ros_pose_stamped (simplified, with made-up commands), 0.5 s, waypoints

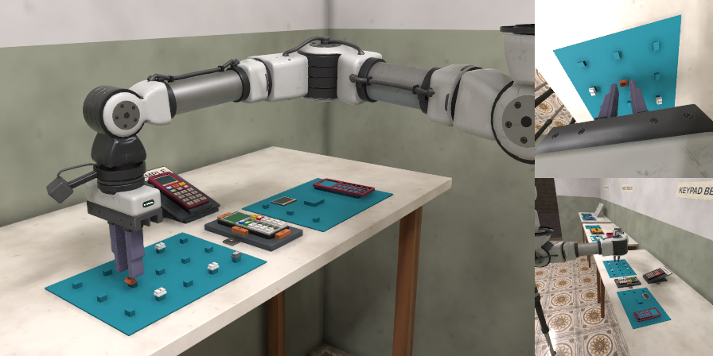R 699 304 38, 0 0 -100, 100 0 0, 20. Base. Camera 75 740 386, 61 -74 -29, -77 -64 -1
pose: {position: {x: 0.6985, y: 0.3044, z: 0.0381}, orientation: {x: 0.708, y: 0.706, z: 0.000, w: 0.003}}
gripper: {position: 0.0203}
base: {forward: 0.0000, left: 0.0000, turn_left: 0.000}

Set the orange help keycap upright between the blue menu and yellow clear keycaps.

pose: {position: {x: 0.6985, y: 0.3053, z: 0.0273}, orientation: {x: 0.707, y: 0.707, z: 0.000, w: 0.003}}
